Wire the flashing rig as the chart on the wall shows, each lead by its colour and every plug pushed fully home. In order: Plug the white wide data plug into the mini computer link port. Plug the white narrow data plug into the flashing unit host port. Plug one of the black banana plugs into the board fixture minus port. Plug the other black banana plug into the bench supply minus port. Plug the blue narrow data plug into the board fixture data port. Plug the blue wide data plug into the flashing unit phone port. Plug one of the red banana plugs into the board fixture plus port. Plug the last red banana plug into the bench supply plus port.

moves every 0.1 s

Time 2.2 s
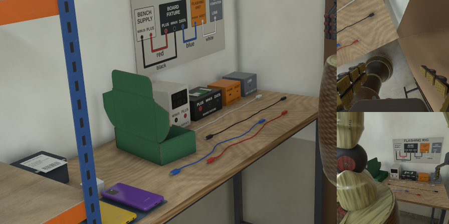C518 R655587712501600500588499548132e648441640

R500498498500500500460
R495501501500502500460
R488506505500505500460
R480513509500508500500
R473518513500511500500
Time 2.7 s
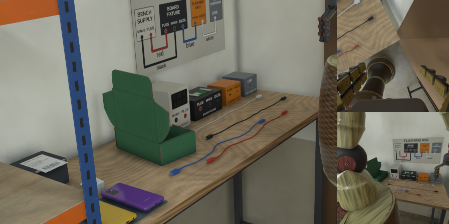C518 R650591715501600499592499540129e646444644

R467522516501514500500
R463525518501516500460
R461527519501517501460
R460527520501517501460
R460527521501517501460
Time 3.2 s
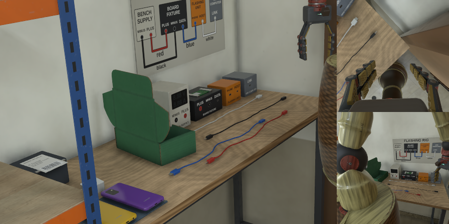C518 R631606726501600499599499511087e637455657

R459527521501518501460
R459527520501518501460
R459526520501518501460
R459527520501517500466
R460527521501517500500
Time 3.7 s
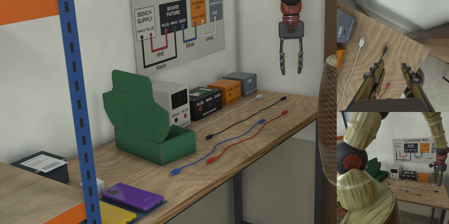C518 R610621738501600499598498480041e625470670

R460527521501518501500
R460527522501518501500
R461527521501517501500
R462527521501517501500
R467525519501516501500
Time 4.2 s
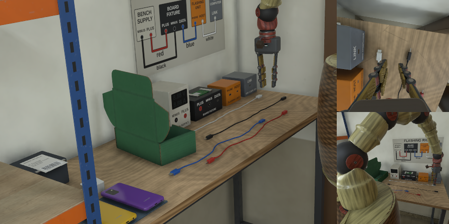C518 R590636751501600499587498450030e613489679

R473523516501514501500
R480518513502510501500
R487512509502507501500
R493506505501504501500
hold
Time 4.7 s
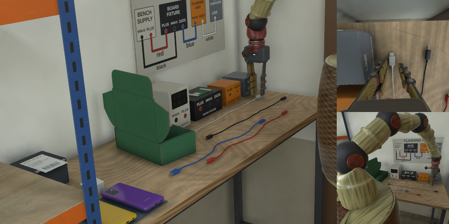C518 R583644756500600499579499439030e607502683

R500499500
hold
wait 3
R501497498
R501496498
hold
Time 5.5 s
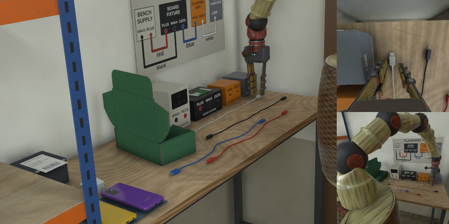C518 R583644756500600500579500439030e608502683

hold
hold
R501499499
R501501499500501500500
R501503500
R501504501
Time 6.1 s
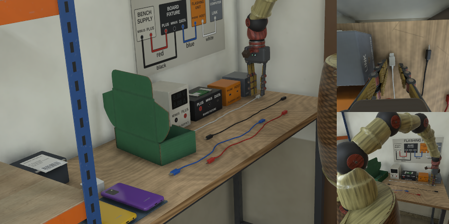C518 R583645756500600500578500438030e608503683

R501504500
R500504499
R500503498
R500502499501500500500
R501501499
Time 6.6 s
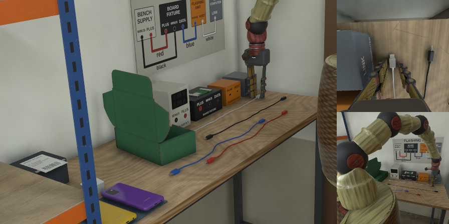C518 R583647757500600500578500438030e607505684

R501501499
R501501499
R500501499
R500498499
hold
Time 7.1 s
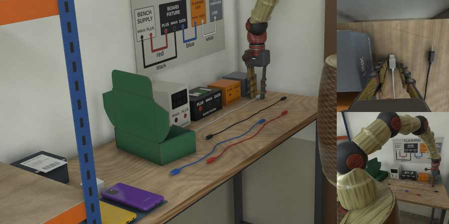C518 R583648757500600500578500438030e607505684

hold
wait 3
R501498499500500500470
hold
hold
hold
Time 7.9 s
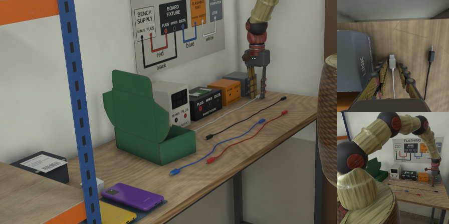C518 R583648757500600500578500438026e607505684

hold
hold
hold
hold
hold
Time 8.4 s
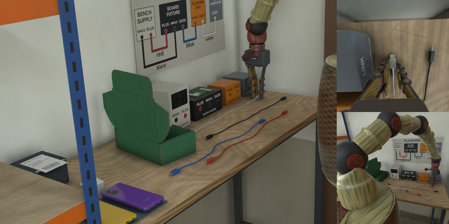C518 R583648757500600500578500438016e607505684

hold
R500494499500497500500
R500490499500493500500
R500488499500488500500
R501491498500485500500
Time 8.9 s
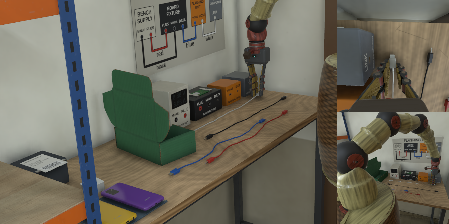C518 R583645757500600500584500446016e607503683

R501493499500482500500
R501493500500481500500
R501492500500481500500
R501491500500481500500
R501491500500481500500
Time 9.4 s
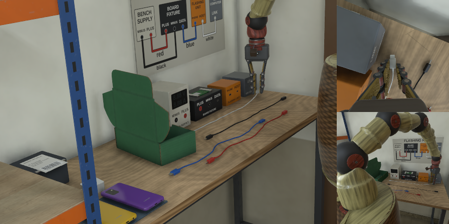C518 R583642757500600500597500476016e608501683

R501492500500481500500
R501493499500480500500
R501493500500480500500
R502492501500481501500
R502492501500481501500
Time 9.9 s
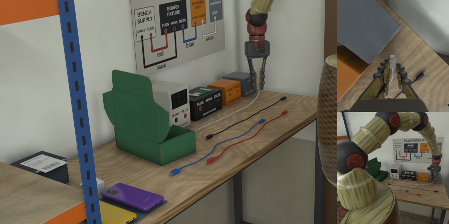C518 R583639758500600500599500511016e608499682

R502493502500481500500
R502493502500481500500
R503494503500481500500
R503494503501481500500
R504495504501481500500
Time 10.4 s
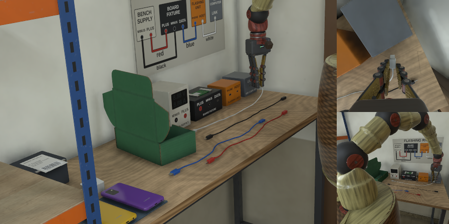C518 R584637759500600500590500544016e609498683

R503495504501481500500
R504496504500480500500
R503498504500481500500
R503500503500483500500
R502502502500485500500
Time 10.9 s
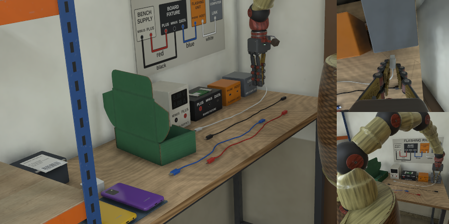C518 R586636762500600500570500571016e610499683

R502504500500489500500
R501504500501494500500
R501503499501497500500
hold
hold
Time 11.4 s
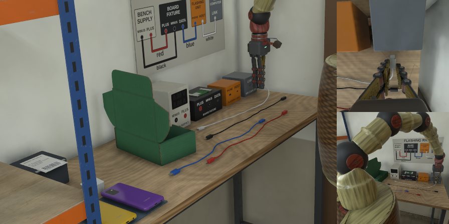C518 R586639762500600500561500579016e610501684

hold
hold
R499498501500501501500
R499498503
R498499503
R497499502
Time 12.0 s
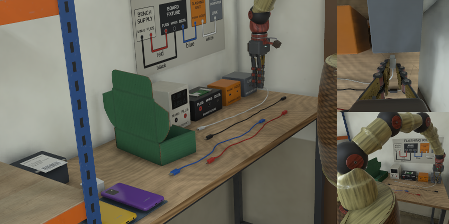C518 R586638764499600500562500578016e610502685

R496499502
R496497502
R496498502
R496498503
R496498503
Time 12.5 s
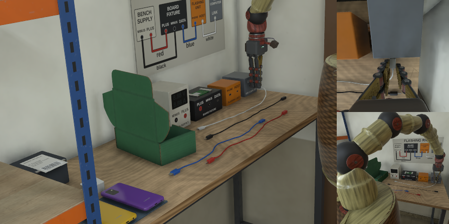C518 R584639765500600500562500578016e609504685

R496498502
R495497503
R494497504
R492496506
R492495506
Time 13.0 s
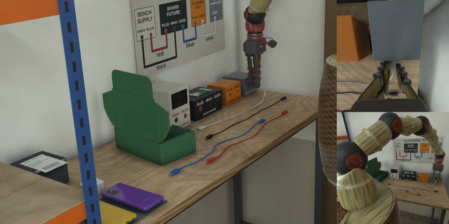C518 R583638766500600499562501578016e608506686

R491495507
R492494506
R492494506
hold
R493495505
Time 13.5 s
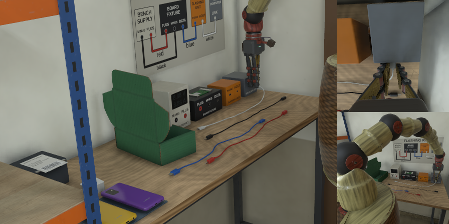C518 R582638767501600498562501579016e608508686

R495496504
R496497503
R497497502
R499498501
R500498500
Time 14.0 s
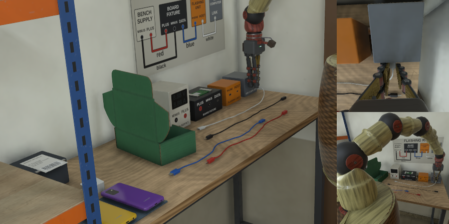C518 R582639767500600499562500579016e608507686

hold
hold
R501498498
hold
R501498498500500500500
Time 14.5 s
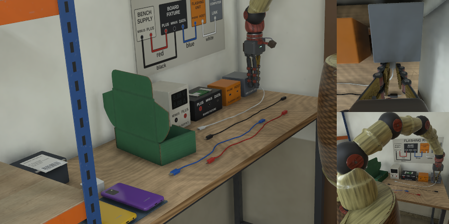C518 R582639766499600500562500579016e608505685

hold
R501498498500500500512
hold
hold
hold
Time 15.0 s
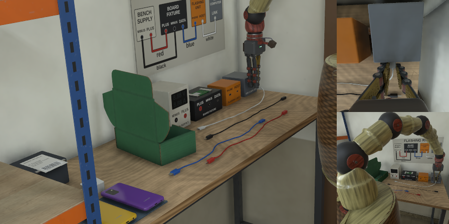C518 R582639766500600500562500579018e609505685

hold
hold
R500497499
R497490496500497500500
R493481490500492500500
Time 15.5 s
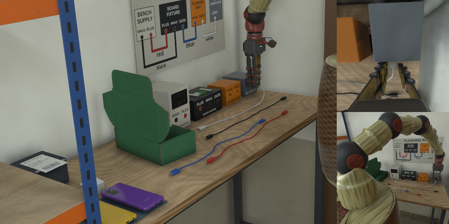C518 R582638766500600500561500579028e608504685

R485480477500487500500
R478486462500483500497
R472494452500481500500
R471498450500481500500
R471501450500480500500
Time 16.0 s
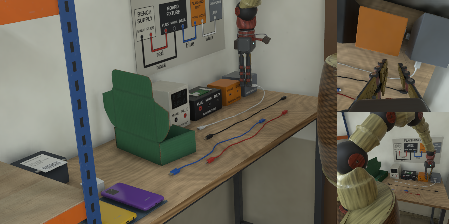C518 R570632748500600500535500594026e601491676

R471501451500480500500
R471500450499480500500
R472500450499480500500
R472500451499480500500
R472501450499480500500
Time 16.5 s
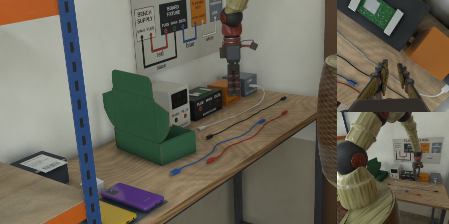C518 R553634723500600500500500600025e590484664

R471500451499480500500
R472500450500480501500
R472500451500480501500
R472500451499481501500
R472502451499481500500
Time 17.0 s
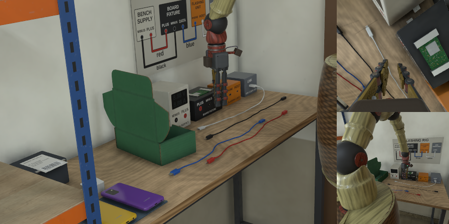C518 R537635698500600501464500593025e579480652

R472503451499480500500
R474506455499481500500
R479511462499484501500
R487516475499487501500
R495517487499491501500
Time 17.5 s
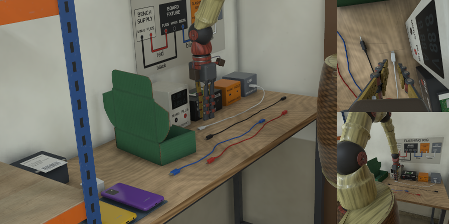C518 R523640678501600500438500578025e569483642

R499511497500495501500
hold
R501498500
hold
hold
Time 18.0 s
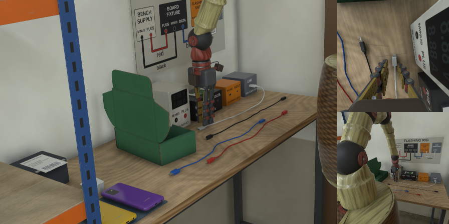C518 R523643677500600500434500575025e568485642

R500499501
R498499503500499500500
R498500504
R499502502
R502504500
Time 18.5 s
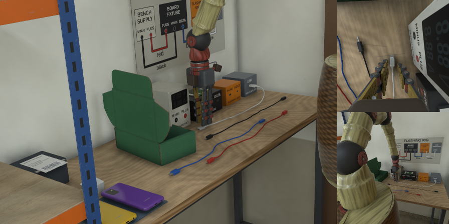C518 R522644678500600500433500575025e567486642

R502505499
R502504500
R501504500
R501502500
R501501499
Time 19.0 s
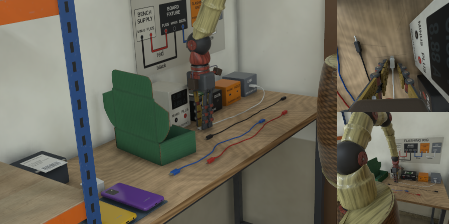C518 R522647678500600500433500575025e566489643

R501501499
R501501499
R501501500
R501498500
hold
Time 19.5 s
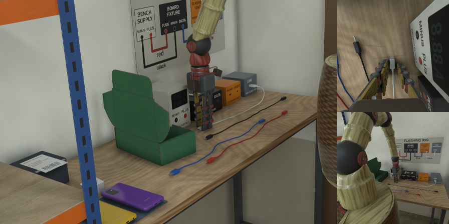C518 R522648678500600500433500575025e566490643

hold
hold
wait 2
R502498499500500500475
hold
hold
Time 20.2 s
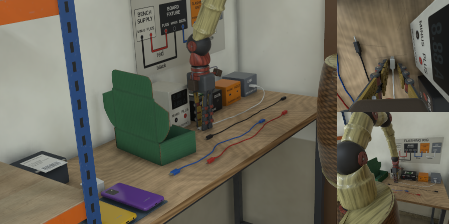C518 R522648678500600500433500575024e566489643

hold
hold
hold
hold
hold
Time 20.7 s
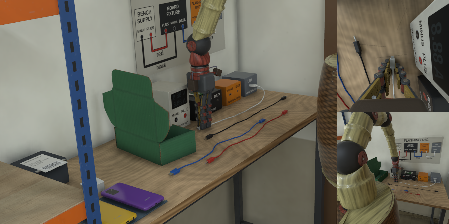C518 R522648678500600500433500575012e566489643

hold
hold
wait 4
R502488501500505500500
R504479504500510500500
R510473514500514500500
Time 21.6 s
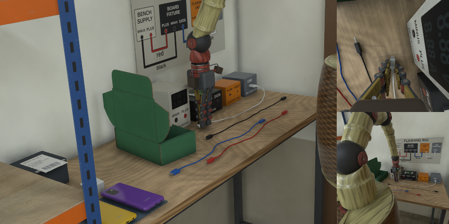C518 R522644679500600500439500579012e568486643

R518477523499517500500
R523483532499519500500
R525490536500519500500
R526495537500520500500
R526496536501520499500
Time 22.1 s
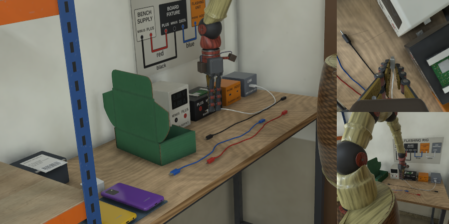C518 R533637695499600499468501595012e577482651

R526496536501520499500
R526496536501520500500
R526497537500520500500
R526497537500520500500
R526496537500520500500
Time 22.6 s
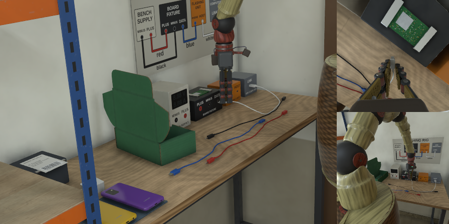C518 R547636713499600499503501600012e586484661

R526496536501520500500
R526496537501520499500
R525496537501520499500
R526498536500520500500
R526498536501519500500
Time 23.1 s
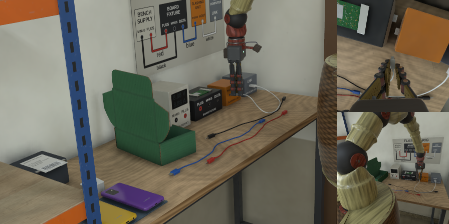C518 R561635732500600500539501592012e595488670

R524499534500517500500
R520501529500516500500
R515505519501513500500
R509507511501509500500
R504504503
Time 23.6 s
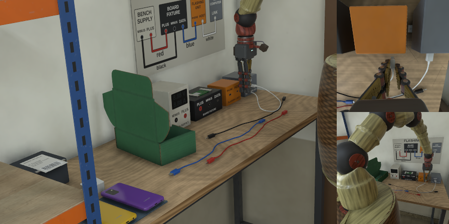C518 R570638745499600500561501579012e601494676

hold
R501498499
hold
hold
R499499500
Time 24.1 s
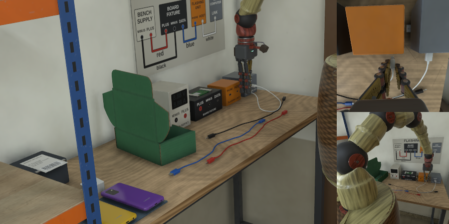C518 R570638745500600500561500579012e601494676

R498500500500499499500
R497500501
R496499501
R496497502
R496497503
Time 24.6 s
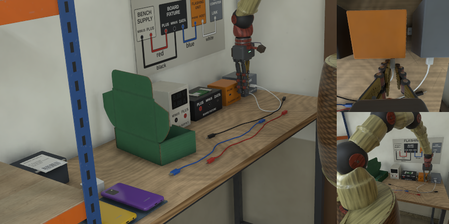C518 R568639746501600500561500580012e599496677

R497498503
R497498503
R496498503
R495497504501500501500
R494497505
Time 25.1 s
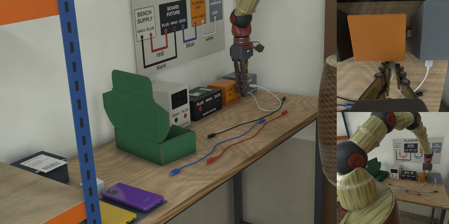C518 R567638747501600499561500579012e599497677

R493496505
R492496506
R491495507
hold
hold
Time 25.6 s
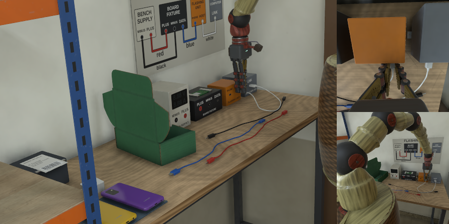C518 R566638748502600499561500579012e598499678

R495496504
R496497503
R497497502
R499498501
R500499500
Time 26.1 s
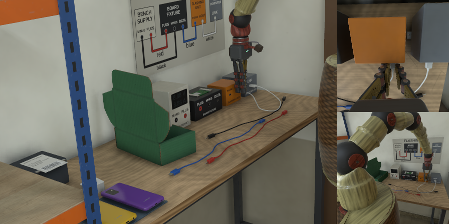C518 R566638748501600500561500580012e598498677

R501499499
R501499499
hold
hold
R501498499
hold
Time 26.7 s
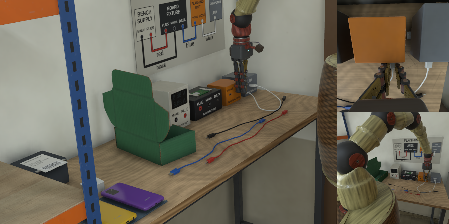C518 R566638748500600500561500580012e599497677

hold
hold
R501498499500500500512
hold
hold
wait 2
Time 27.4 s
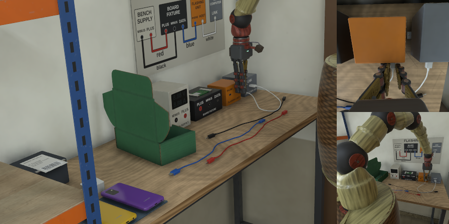C518 R566638748500600500561500579014e599497677

hold
hold
hold
R503497498500502500500
R507493496500506500500
R512490493500512500500
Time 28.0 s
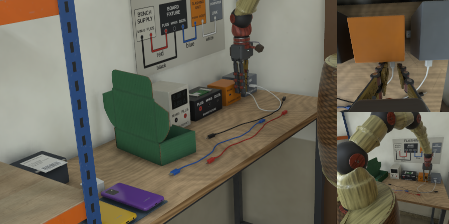C518 R567638747500600500564500577024e599496677

R519487492500518500500
R525487492500522500500
R532490493499525500500
R536495494499528500500
R538498497500529500500
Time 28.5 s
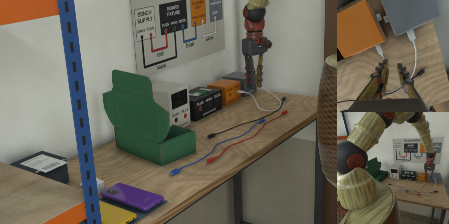C518 R580633743500600500589500546024e607487675

R538501498500529500500
R538503499500529500500
R537504500499529499500
R535507500499528499500
R531511499500526499500
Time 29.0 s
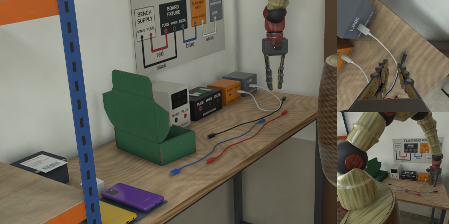C518 R599636743500600500600500496024e617486677

R524514499500523500500
R516514499500518500500
R507512499500513499500
R502508499500509499500
R500503499
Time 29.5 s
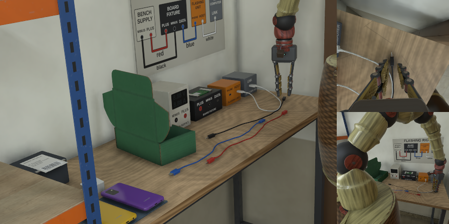C518 R606643743500600499594500466024e620490679

hold
hold
hold
hold
hold
R498499498
